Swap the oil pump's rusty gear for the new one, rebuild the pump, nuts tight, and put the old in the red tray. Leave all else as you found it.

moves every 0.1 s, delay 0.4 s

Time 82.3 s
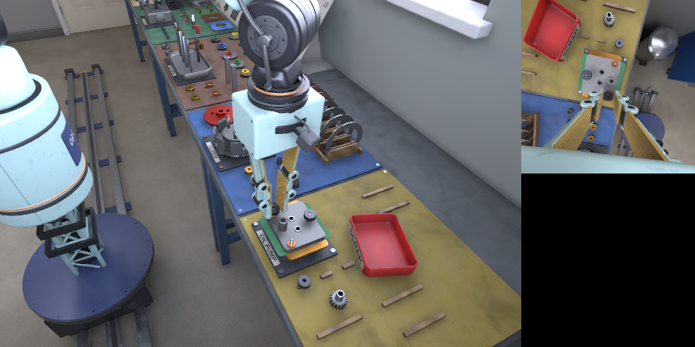C544 R505624358500600500415500447024e436448389

R500500500500457501500
R499500500500476501510
R499500501500508500505
R499500501500533500500
R500500500500543500500
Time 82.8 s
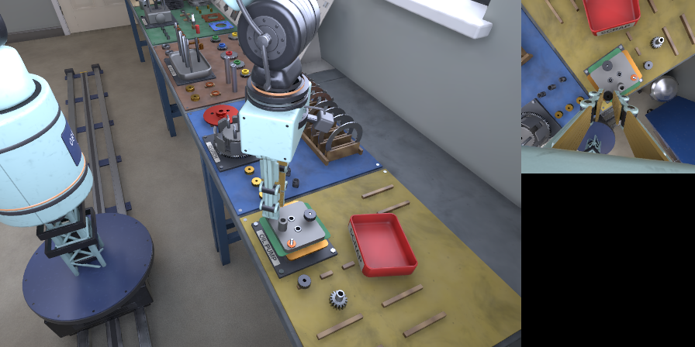C544 R505624358500600500476500403024e436448389

R501500500500544500500
R500500500500543500500
R500500500500542500500
R500500500500542500500
R500499500500543500500
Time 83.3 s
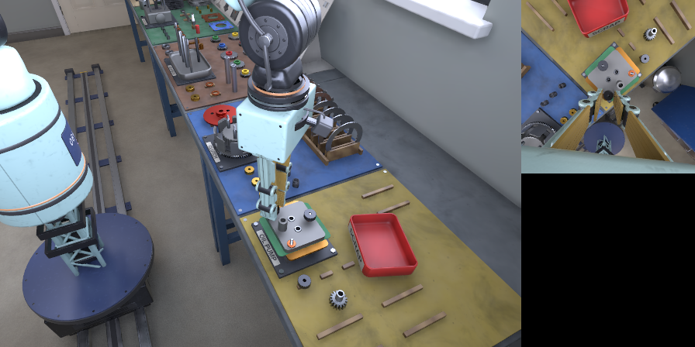C544 R505624358500600500448500415029e436449389

R500500500500543500500
R500500500500542500500
R500500500500542500500
R500500500500542500500
R500500500500542500500
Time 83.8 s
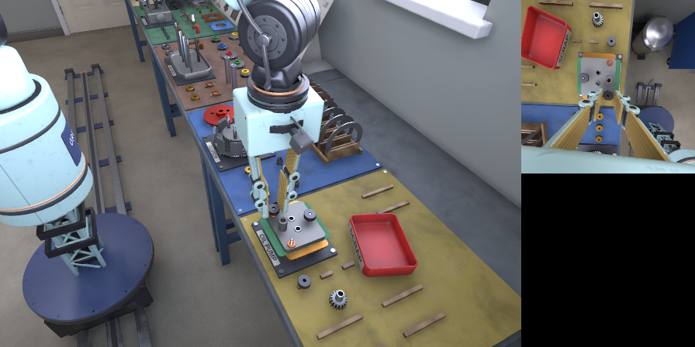C544 R505624358500600500403500475029e436448389

R500500500500537500491
R500500500500509500500
R500500500500478500500
R500500500500460500500
R499500500500456500500
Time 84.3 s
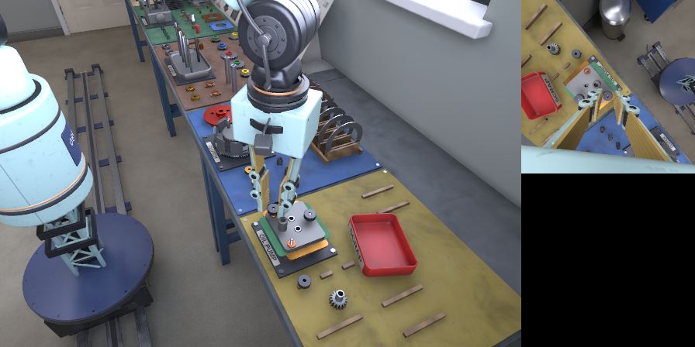C544 R505624358500600500412500548029e436448389

R500500500500456501500
R500500500500457501494
R500500500500457500500
R499500500500457500500
R499500500500457500500
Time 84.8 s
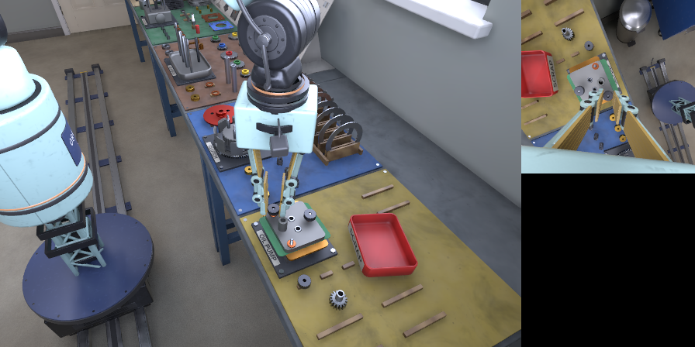C544 R505624358500600500400500505024e436448389

R500500500500458500500
R499500500500458500500
R500500500500458500500
R499500500500457500500
R500500500500458500500
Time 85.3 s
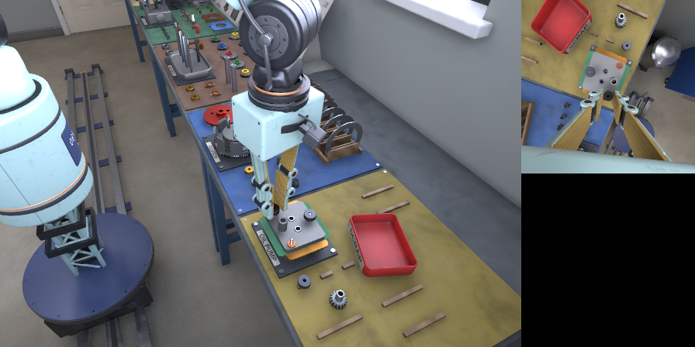C544 R505624358500600500425500434024e436448389

R499500500499476500510
R499500501500508500504
R499500501500533500500
R499500501500543501500
R500500501500544501500
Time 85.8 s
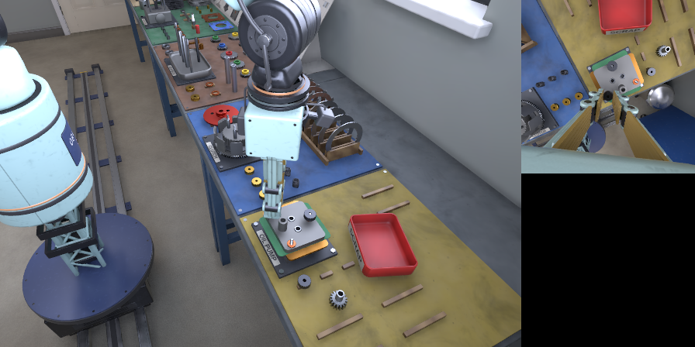C544 R505624358500600500489500401024e436448389

R501500500500543500500
R501500499500542500500
R500500500500542500500
R500500500500543500500
R500500500500543500500
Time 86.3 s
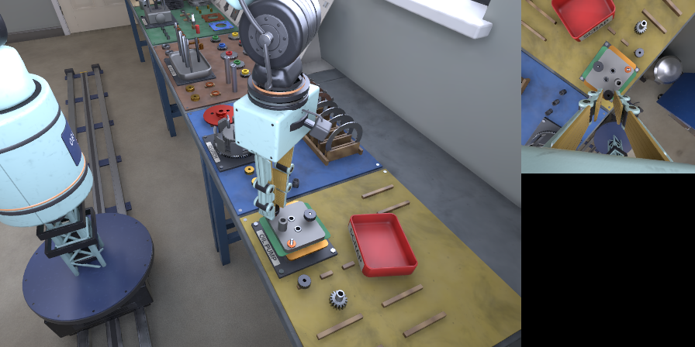C544 R505624358500600500435500424028e436448389

R500500500500542500500
R500500500500542500500
R500500500500543500500
R500500500500543500500
R500500500500539500500
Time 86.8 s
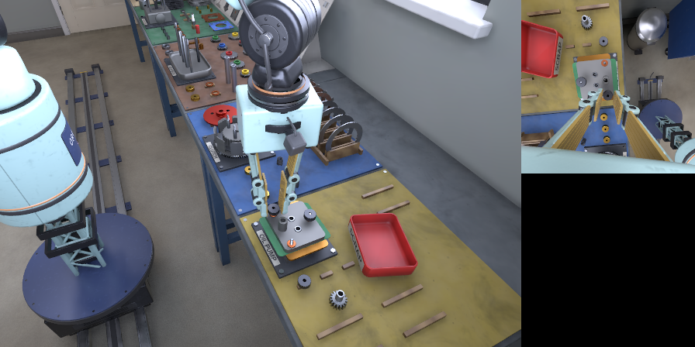C544 R505624358500600500401500490028e436448389

R500500500500525500500
R500500500500510500500
R500500500
hold
R500500500500497500492
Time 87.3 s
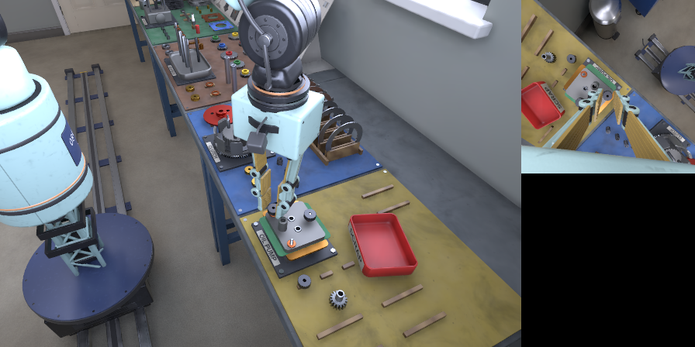C544 R505624358500600500419500558028e436448389

R500500500500483500500
R500500499500467500500
R500500499500458500500
R499500500500457500500
R499500500500457500500
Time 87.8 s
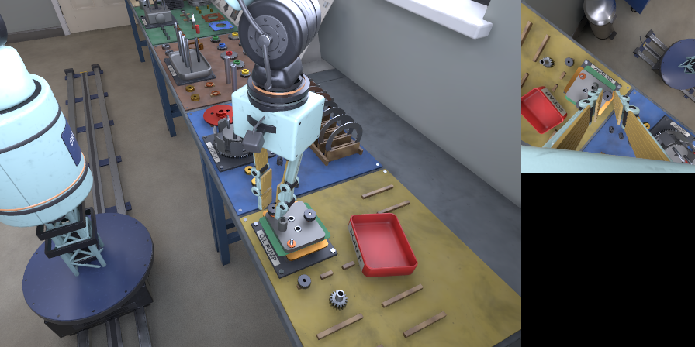C544 R505624358500600500419500559028e436448389

R499500500500457500494
R500500500500458500500
R500500500500458500500
R500500500500458500500
R499500500500457500500
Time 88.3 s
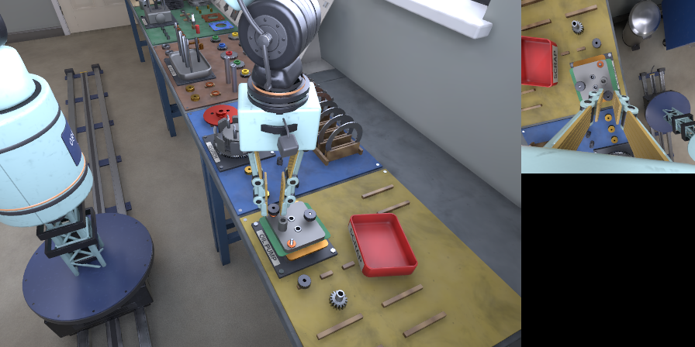C544 R505624358500600500401500489024e436448389

R499500500500457500500
R499500500500458500500
R500500500500458500500
R500500500500458500500
R499500500500476500510
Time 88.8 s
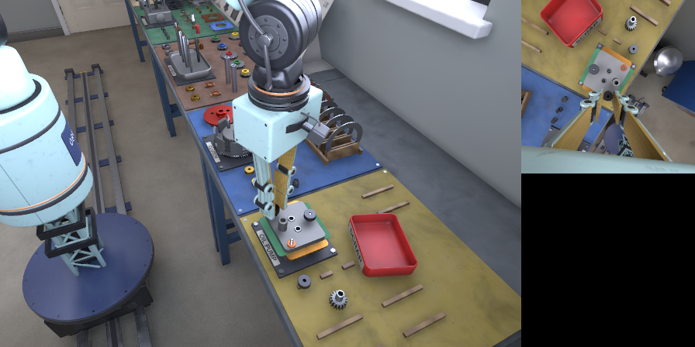C544 R505624358500600500436500423024e436449389

R499500501500508500504
R499500501500533500500
R500499501500542500500
R500500500500543500500
R500500500500542500500
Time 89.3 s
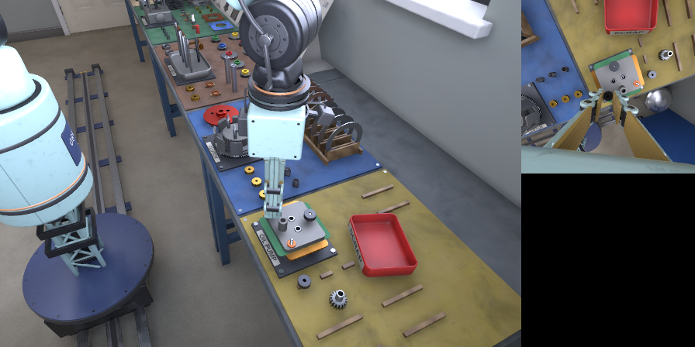C544 R505624358500600500489500401025e436449389

R500500500500542500500
R500500500500542500500
R500500500500542500500
R500500500500542500500
R500500500500542500500
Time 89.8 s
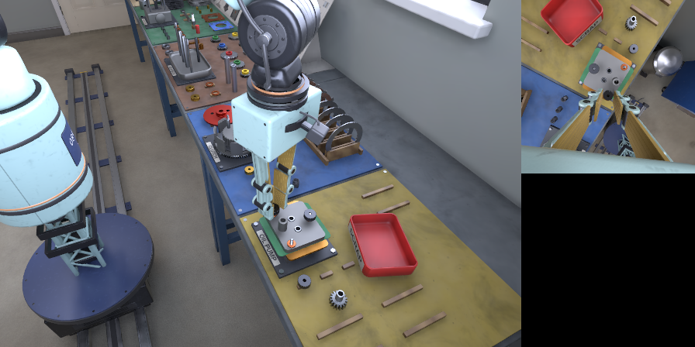C544 R505624358500600500425500434028e436448389

R500500500500542500500
R500500500500542500500
R500500500500533500500
R500500500500517500500
hold
